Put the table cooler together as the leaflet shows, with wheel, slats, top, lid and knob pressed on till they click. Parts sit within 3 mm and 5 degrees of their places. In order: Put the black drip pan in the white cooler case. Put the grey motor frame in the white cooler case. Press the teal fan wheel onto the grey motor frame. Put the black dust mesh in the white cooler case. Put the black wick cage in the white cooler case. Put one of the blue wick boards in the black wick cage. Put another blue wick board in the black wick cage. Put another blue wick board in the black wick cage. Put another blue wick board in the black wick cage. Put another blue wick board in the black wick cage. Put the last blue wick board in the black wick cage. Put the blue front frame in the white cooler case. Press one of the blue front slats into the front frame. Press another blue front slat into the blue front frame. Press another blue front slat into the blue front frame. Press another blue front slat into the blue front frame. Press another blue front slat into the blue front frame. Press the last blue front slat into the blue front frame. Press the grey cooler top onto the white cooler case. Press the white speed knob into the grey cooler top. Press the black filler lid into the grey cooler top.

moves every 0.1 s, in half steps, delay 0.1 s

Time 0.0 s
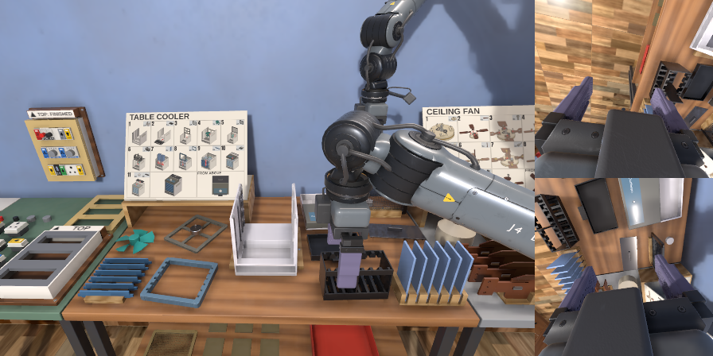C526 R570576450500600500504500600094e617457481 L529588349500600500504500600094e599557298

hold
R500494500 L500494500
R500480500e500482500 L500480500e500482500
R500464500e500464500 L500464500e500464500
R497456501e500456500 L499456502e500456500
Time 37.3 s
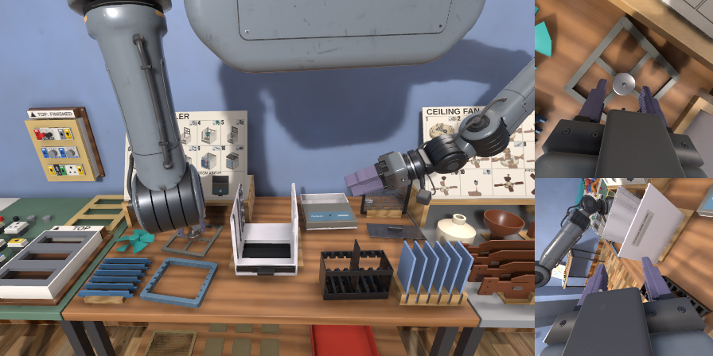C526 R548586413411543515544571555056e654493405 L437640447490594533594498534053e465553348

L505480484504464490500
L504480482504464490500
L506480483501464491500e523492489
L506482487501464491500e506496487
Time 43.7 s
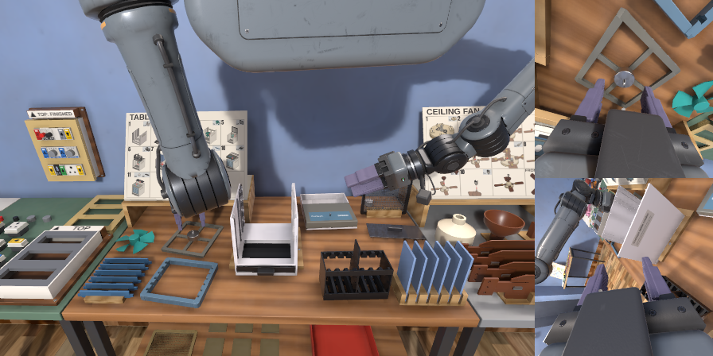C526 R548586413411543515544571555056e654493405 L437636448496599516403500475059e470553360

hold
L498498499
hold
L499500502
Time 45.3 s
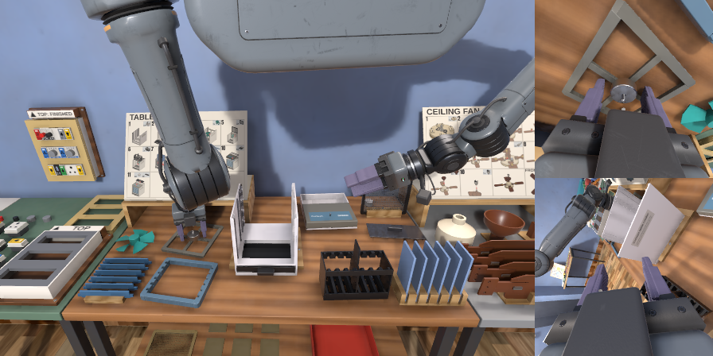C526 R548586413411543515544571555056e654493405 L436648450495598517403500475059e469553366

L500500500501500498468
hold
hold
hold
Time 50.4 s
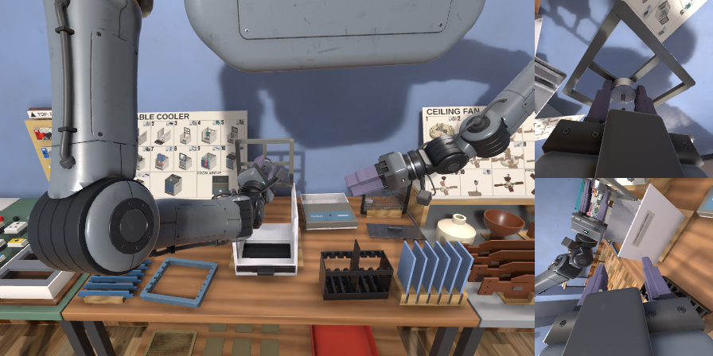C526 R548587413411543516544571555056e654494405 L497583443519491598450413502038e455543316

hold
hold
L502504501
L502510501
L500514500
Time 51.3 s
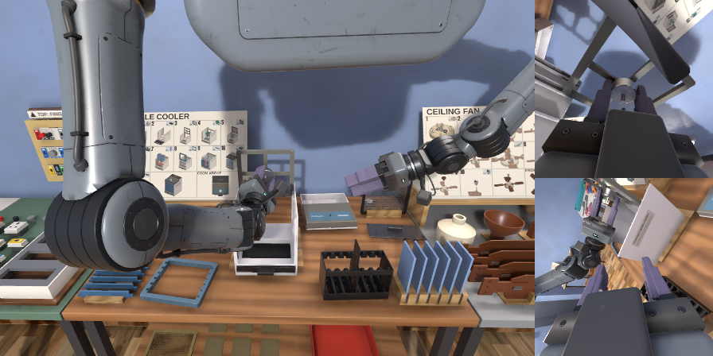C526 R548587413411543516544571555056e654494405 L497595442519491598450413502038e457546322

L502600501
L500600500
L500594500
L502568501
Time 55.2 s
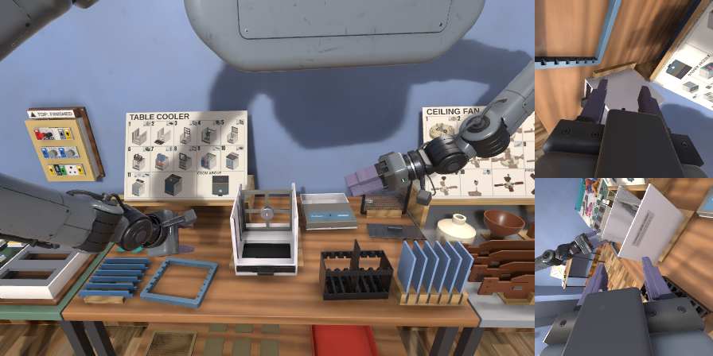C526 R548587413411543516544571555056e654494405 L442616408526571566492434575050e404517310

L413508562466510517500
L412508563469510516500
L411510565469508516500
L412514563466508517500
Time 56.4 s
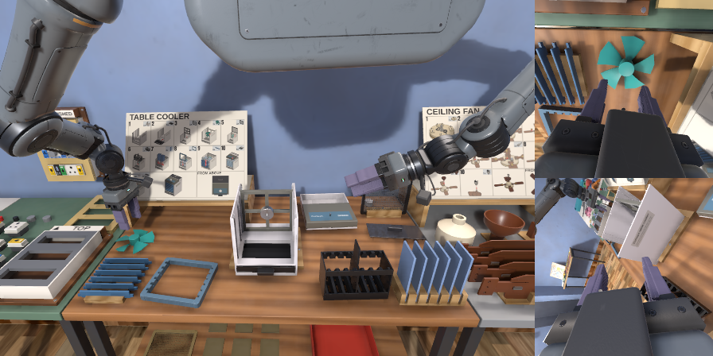C526 R548586413411543516544571555056e654494406 L389632446501600502522498598050e398530380

hold
L500504500
hold
hold
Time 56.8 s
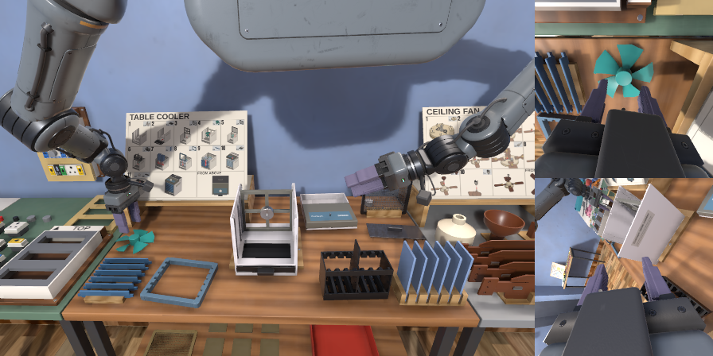C526 R548587413411543516544571555056e654494406 L389634447500600500522500597050e399530381

L503538499
L503572499499502502500
L504564500
L502536501
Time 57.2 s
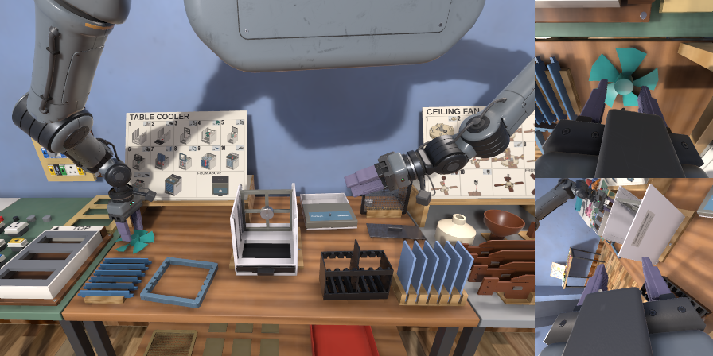C526 R548587413411543516544571555056e654494405 L390645447500600500523500597050e405533387

L496516500
hold
L500502500
L500502500500500500470
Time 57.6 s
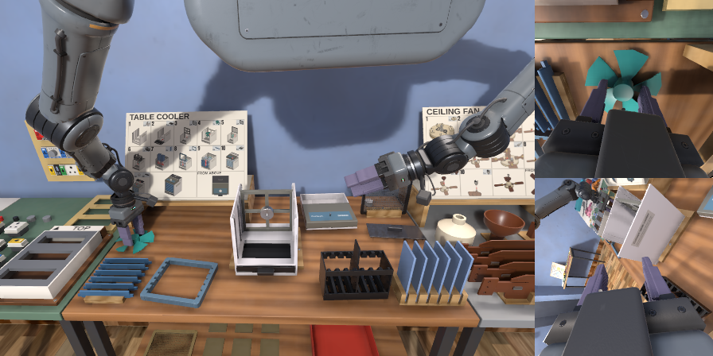C526 R548587413411543516544571555056e654494406 L389647447499600499523501597050e406533388

hold
hold
hold
hold
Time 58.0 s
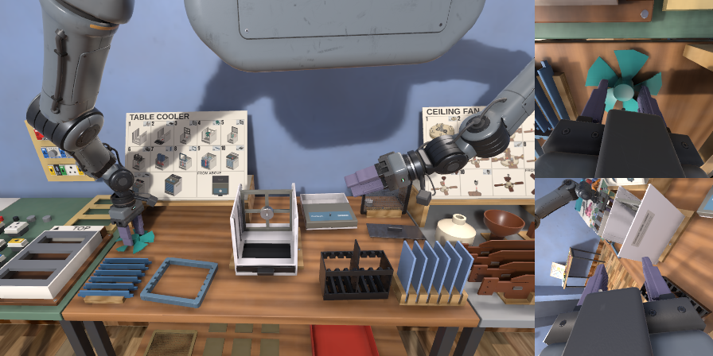C526 R548587413411543516544571555056e654494406 L389647447499600499523501597034e406533389

hold
L504500498501500498500
L508484495502498497500
L511466493505496496500
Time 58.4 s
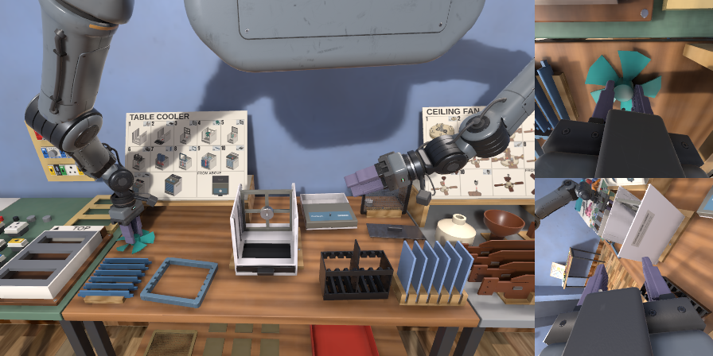C526 R548587413411543516544571555056e654494406 L390645447501600500523500597030e405533386

L528452482511494493500e458494420
L549446469518490490500
L565444460523488486500
L574444456527486483500
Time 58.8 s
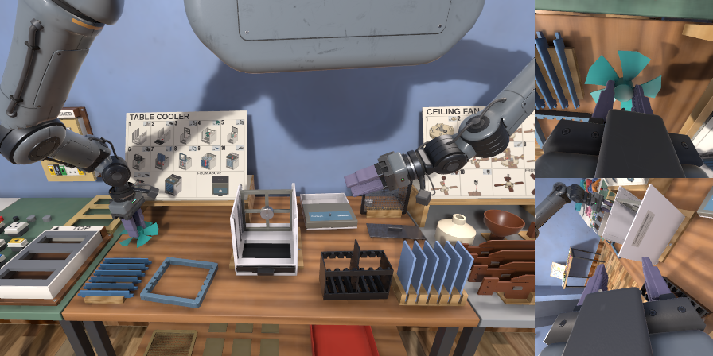C526 R548586413411543515544571555056e654494405 L399634441506599513516486598030e396531365

L578446454529484483500
L580448450530484481500
L582454447531484479500
L578458445530484481500
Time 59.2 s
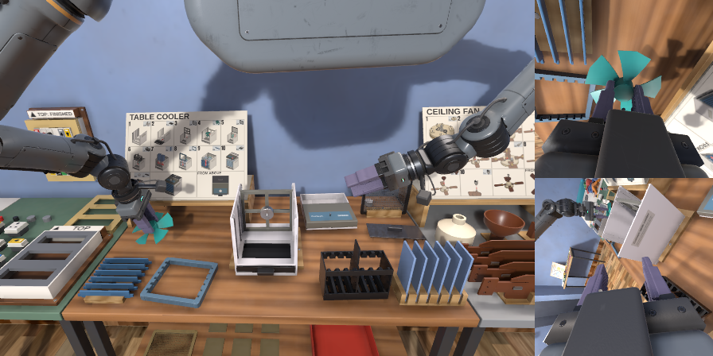C526 R548586413411543515544571555056e654494405 L416623430516592535501464593030e393525339

L578462442532484482500
L577464439532484482500
L576468437532482482500e542470401
L572470436532482482500e552474408
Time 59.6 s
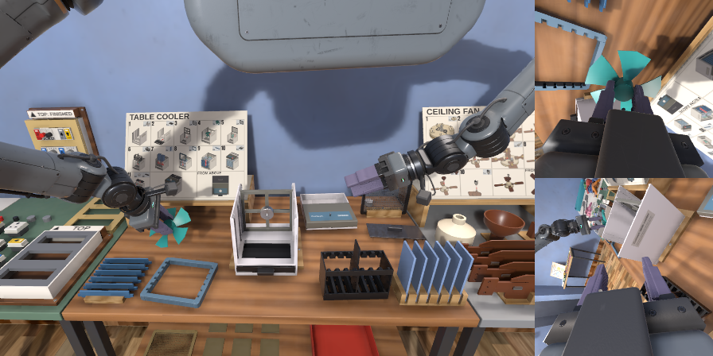C526 R548587413411543515544571555056e654494405 L434615417522579557484445582030e399517316

L571472438532484482500
L573476439531484484500
R492500502500500496460 L575478443531482484500
R476500501502500489460 L576482448529482483500
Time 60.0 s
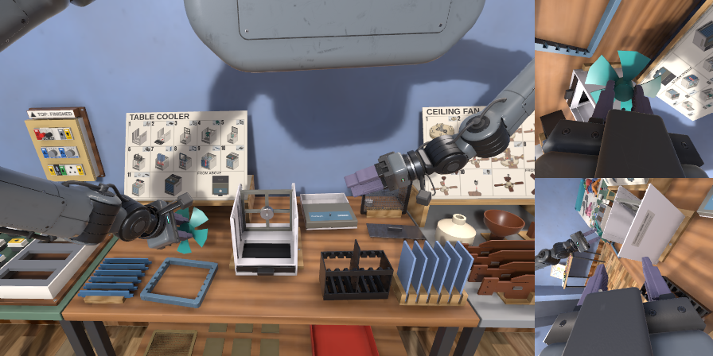C526 R548587413412544516545570555056e654494406 L450609404523560576466431564030e415514299

R455500505507500481460 L575486454529484483500
R436502508508498472460e476528535 L576488460531484484500
R432504512509498466464 L577492465529484483500
R437504515510498464500 L579496474530484481500
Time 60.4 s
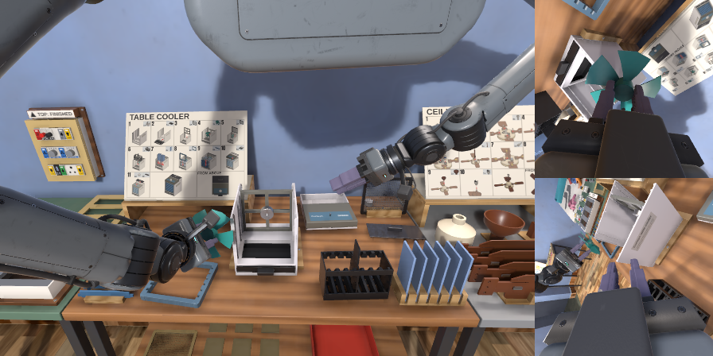C526 R535587415421559518556557559016e649499412 L467606395519539590450425543030e433516291

R444508515510498464500 L581500482530484481500
R450514516510498464500 L583506490529484483500
R452518517509498466500 L580514504529484483500
R455522517509500466500e424548559 L579524520529484483500
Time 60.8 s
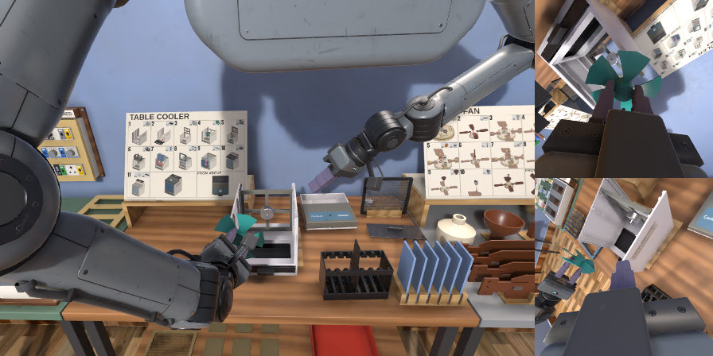C526 R523590418439576522568536564000e637510423 L485608392511515598436425518030e453525295

R460526515510500464500 L567534543524488487500
R467526512510498464500 L544544569515492491500
R475532510510498464500 L520546590508496495500
R480540509512498465500 L509542600
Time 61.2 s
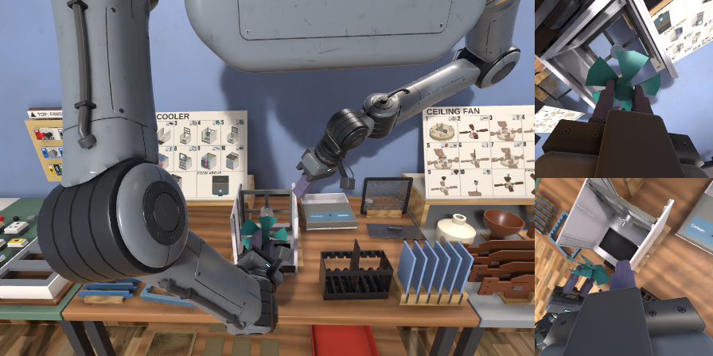C526 R516596421461588528573512567000e619520433 L495616406504500600430429503030e468539312

R490538505510500473500 L504534601
R497528501e472524492 L502524600498500499500
R502518501e488502504 L504512582
R502514501e493498507 L503504553
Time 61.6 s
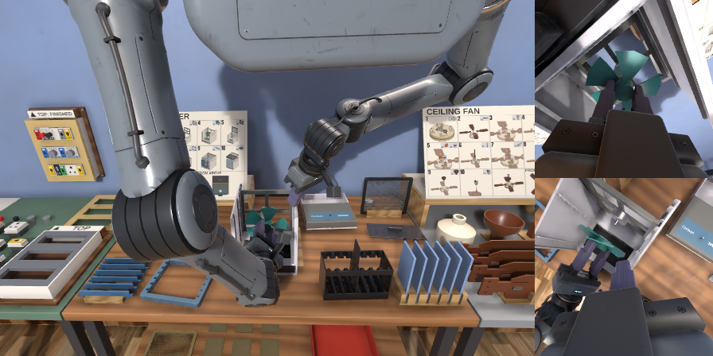C526 R514601422471590532574500567000e611527432 L496621427504500600429429503030e471547327

Re497498505 L500504523
R502516501
L499498502
hold
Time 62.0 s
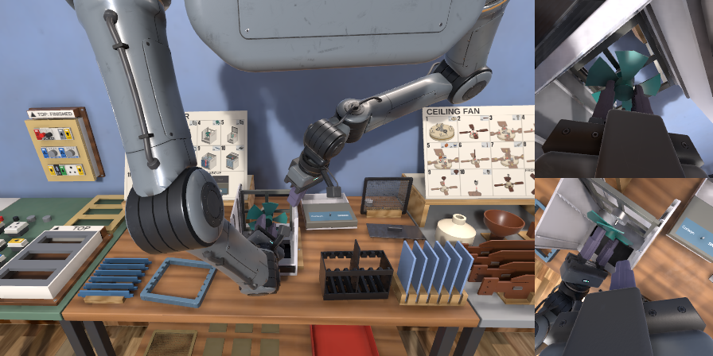C526 R514601422471590532574500567000e611526432 L496622431504500600429429503030e471548329

hold
hold
hold
L499498497
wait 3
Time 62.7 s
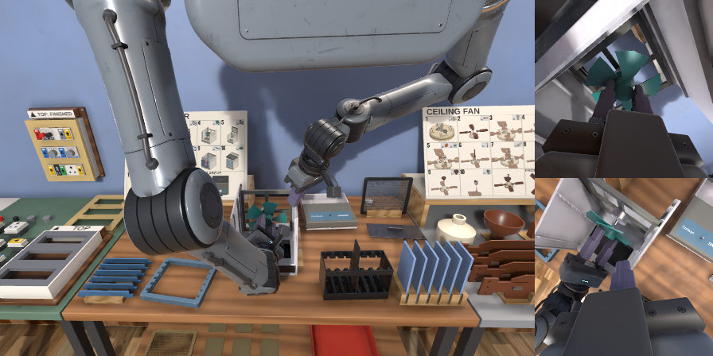C526 R514601422471590532574500567000e611526432 L496622430504500600429429503030e471547329

L500500504501500498500
L500502507500498496500
L500500512
L500500512
L500500507
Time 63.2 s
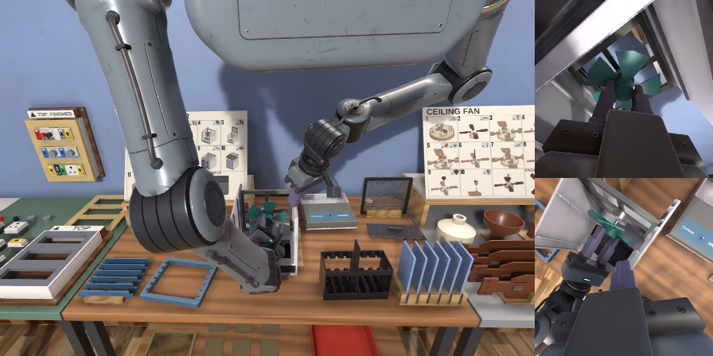C526 R514601422471590532574500567000e611526432 L496622432503500600428431502030e472548330

hold
hold
hold
L499500506
L501500514
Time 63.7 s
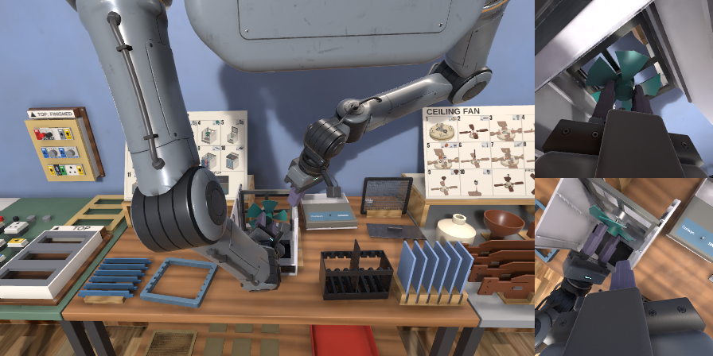C526 R514601422471590532574500567000e611526432 L496622433503500600428431502030e472548331

L501500522
L501500522
L501498529
L500498538
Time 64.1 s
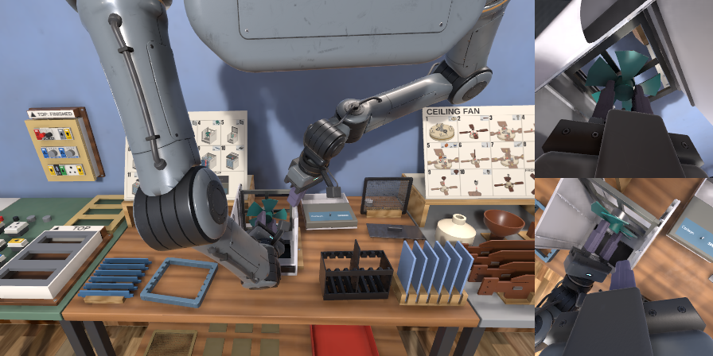C526 R514601422471590532574500567000e611526432 L496622435503500600428431502030e472549333

L502498539
L501500533
L500500512
L500500493
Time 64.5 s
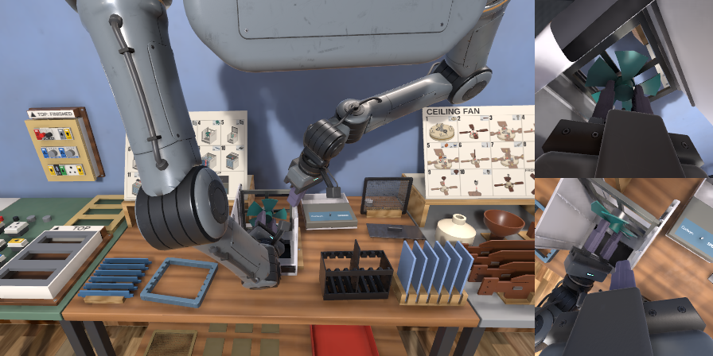C526 R514601422471590532574500567000e611526432 L496622435503499600428430502030e472549333

L500500488
L499500490
hold
hold
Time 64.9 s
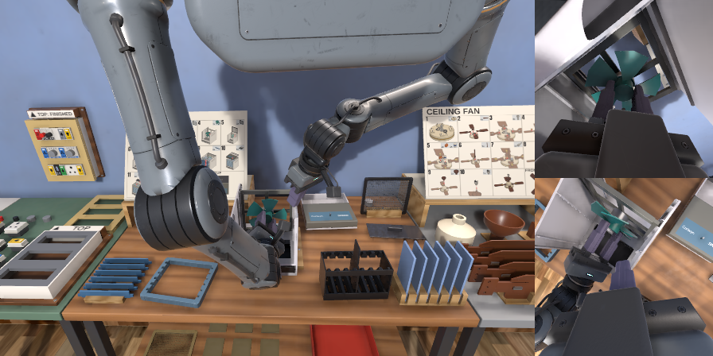C526 R514601422471590532574500567000e611527432 L496622435503500600428431502030e472548332

R503502502 L499500494
R507488504499498497530 L499500497500502500514
R526472516498496499500
R549466528498494499500e557478479
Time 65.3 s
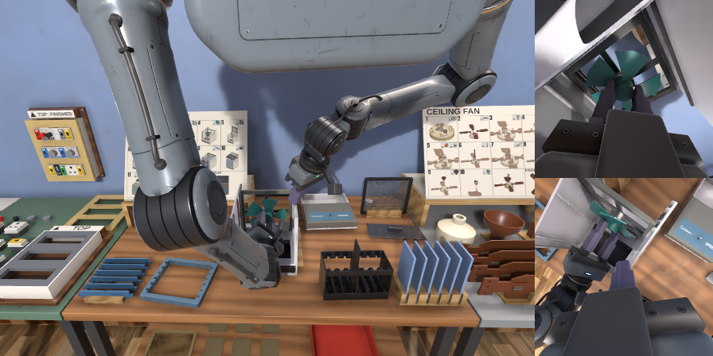C526 R515599422472591531573500568000e613528430 L496622435503500600428431502030e472549332

R565480535499494497500e562458491
R562496536499494497500e559450496
R548504529498496499500e542460497
R529504518
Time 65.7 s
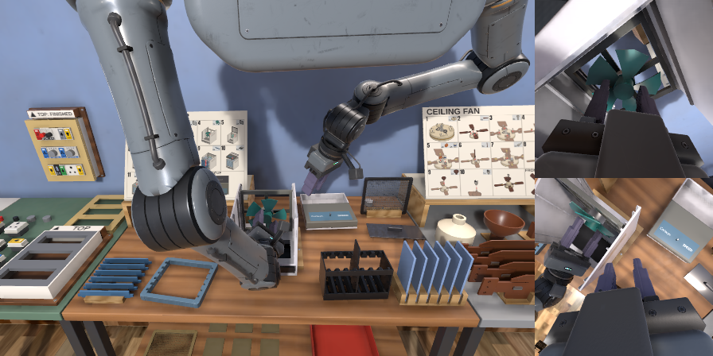C526 R529596431472592529570499571030e628518427 L496622435504500600428431503044e472548332

R512502507
L499500497
L499500483499500502500
L499500464501504503500
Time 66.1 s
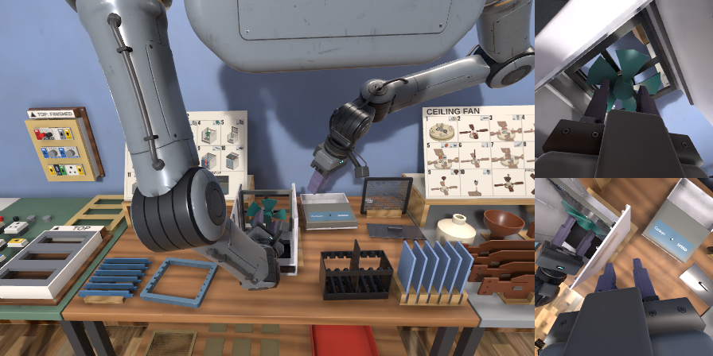C526 R531596432472592528570500571030e629517426 L496622433504500600428430503044e472548331

L498492442500516507500e452490459
L494480433501526514500e420486444
L488466432501532517500
L485450439501534517500
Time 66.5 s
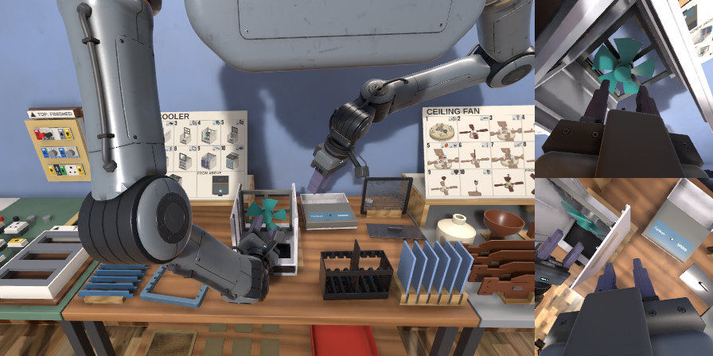C526 R531596431472592528570500571030e629517426 L495617420521501598436424514044e456545319

L478434451501534517500
L471426459501534517500
L464422471501534517500
L460420485502534515500
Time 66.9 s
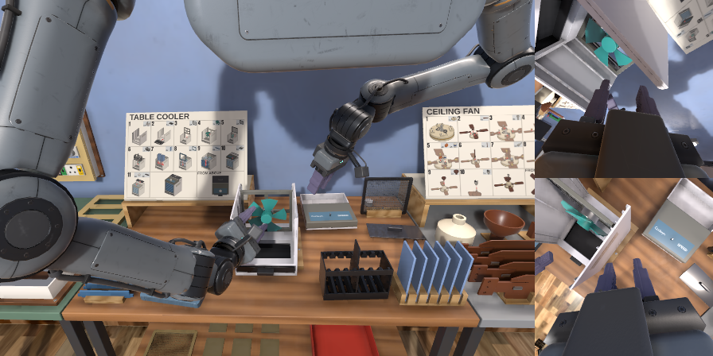C526 R531596431472592528570500571030e629517426 L489602411545506589453417529044e430533309

L448422508502532515500
L441430527502532515500
L436444543502532515500
L434458551503532518500e399456569
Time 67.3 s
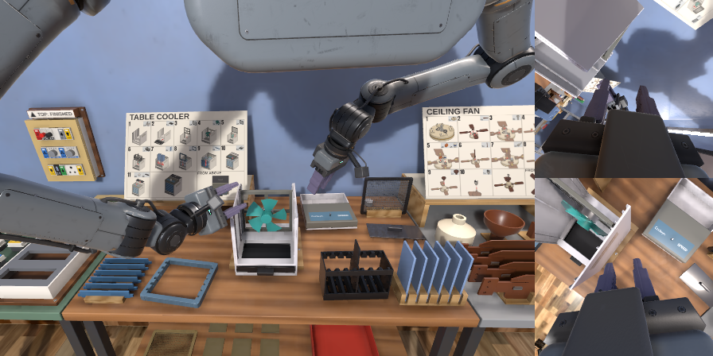C526 R531596431472592528570500571030e629517426 L477586415564512576472412538044e404522315

L432472554503532518500
L433484555501534517500
L437498557501534517500
L436508562501532517500
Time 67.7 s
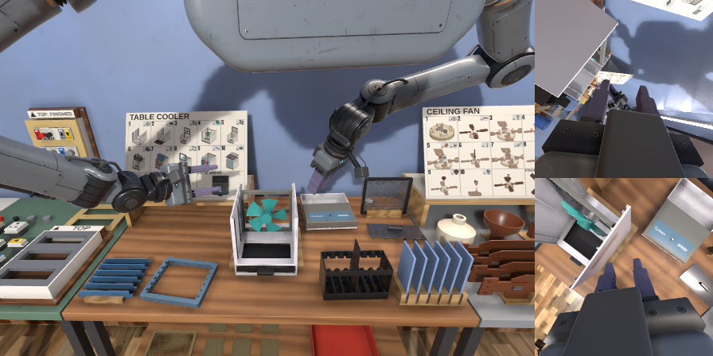C526 R531596431472592529570500571030e629517426 L462583427579521558494409541044e388514332

L438520567500532516500
L439532573500532516500
L443538573501530514500
L449538567501526514500e512526611
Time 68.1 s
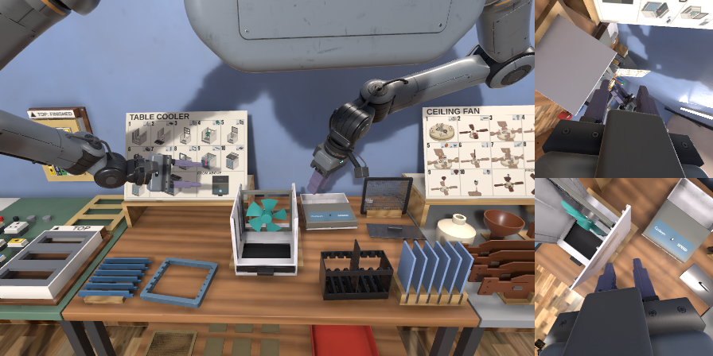C526 R531596432472592529570500571030e629517426 L449589442587530538514409539044e385518354

L464528551501520510500e514518588
L478518531500512507500
L490510513500506504500
hold
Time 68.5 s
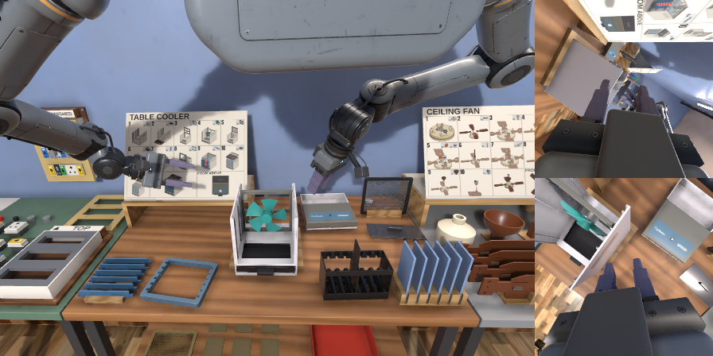C526 R531596431472592529570500571030e629517426 L443593450589535530523410537044e387520367

hold
hold
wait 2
R500496500 L500496500
R500484500e500484500 L500486500e502486501
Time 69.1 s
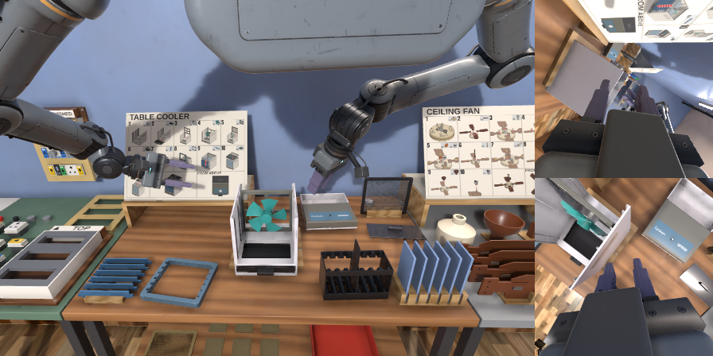C526 R531596431472592528570500571030e629517426 L443593450589535529523410537044e387520368

R500470500e500466500 L500470500e502468501
R500456500e499458502 L501456503e500456500
R500450500e499460502 L500450500e498456496
R500452500e500460500 L500452500e498458496
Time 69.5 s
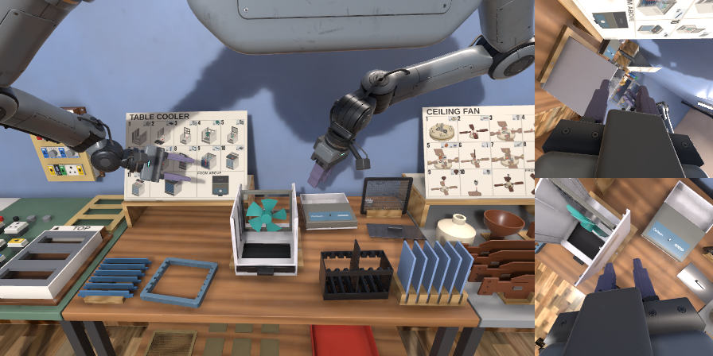C526 R531588431472592528570500571030e629509427 L443586450589535529523410537044e387512368

R500460500e500460500 L500458500e499458497
R500462500e500460500 L500462500e500460500
R500460500e500460500 L498462499e500460500
R500462500e500460500 L500462500e500460500
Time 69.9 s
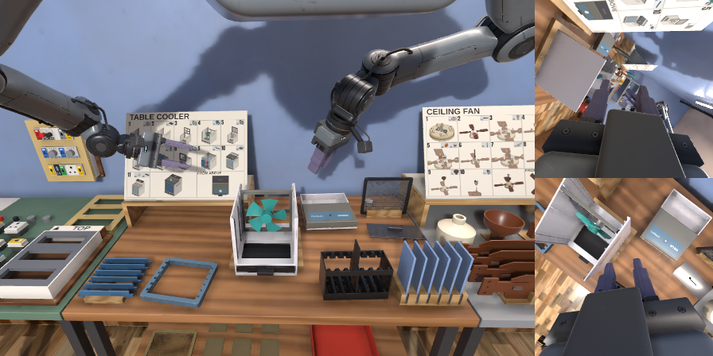C526 R531579431472592528570500571030e629500427 L443576450589535529523410537044e386503368

R500470500e498462499 L500470500e502464504
R500484500e498472499 L500484500e506476506
hold
hold
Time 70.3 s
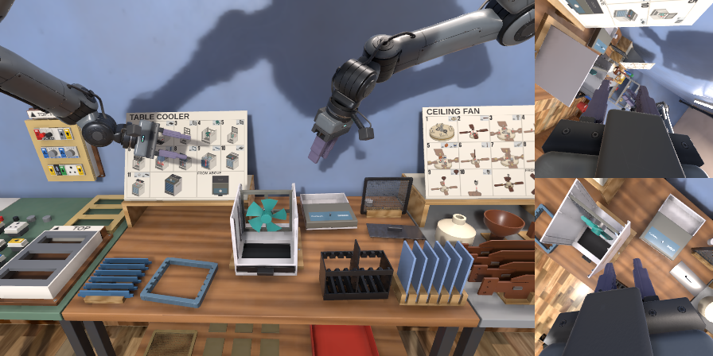C526 R531574432472592528570500571030e629494426 L443571450589535529523410537044e387497369

hold
L500498500
hold
B495498505
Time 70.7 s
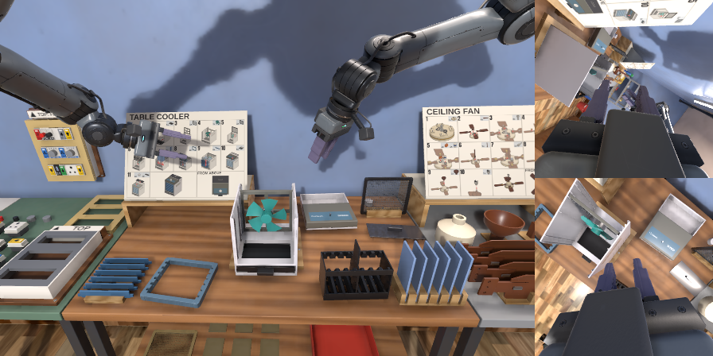C526 R531574431472592528570500571030e629494426 L443571450589535529523410537044e387497368

B486494516
B473489530
B462484543
B453480553
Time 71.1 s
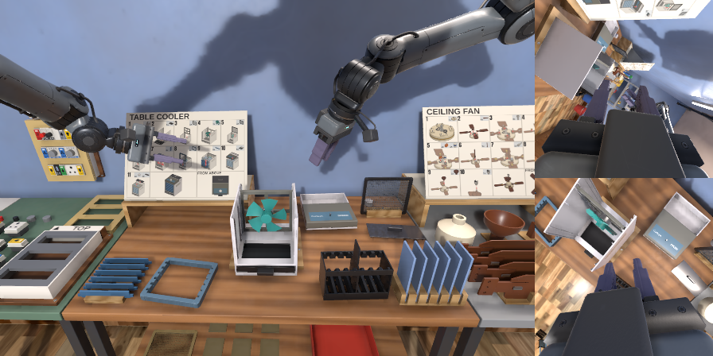C526 R531574423469592526564500577030e629494426 L442571434586535536520410539044e393497348

B447477560
B444476563
B444476563
B448477559
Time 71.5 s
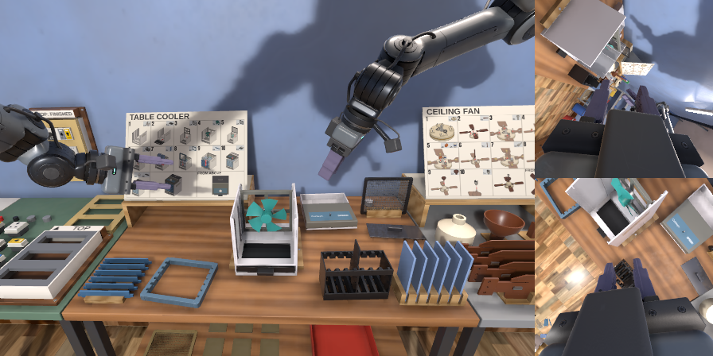C526 R534574402465592520549500587030e630494424 L444571397578535552513410542044e412497303

B454480552
B463484543
B474489531
B486494516
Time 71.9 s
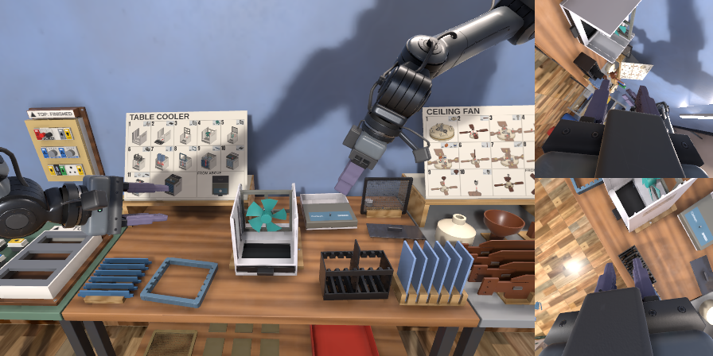C526 R538574389463592515536500593030e630494424 L450571371570535562507410544044e431497274

hold
hold
hold
hold
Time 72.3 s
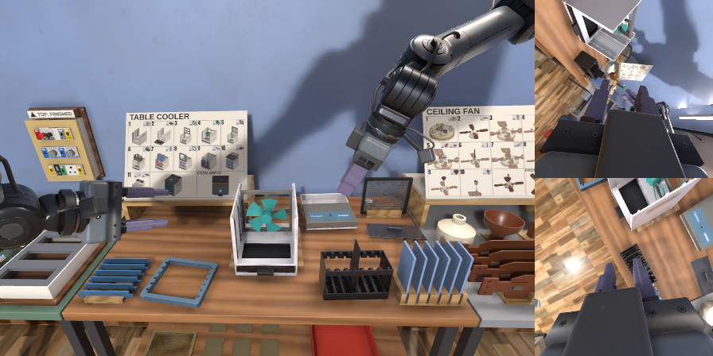C526 R538574389463592515536500593030e631494424 L450571370569535563507410543044e432497273

hold
hold
R514502516500498500500
R532504536499494497500
R552508557499492494500
